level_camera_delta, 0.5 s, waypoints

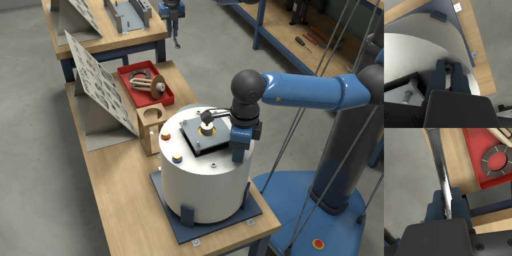R -72 761 1352, 0 100 0, -97 1 -25, 13. L 127 716 646, 0 100 0, -20 0 -98, 12. Base. Camera 1691, 1 69 72, 100 -1 0

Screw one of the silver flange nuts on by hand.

R500500500500500500487 L497471510500500500488
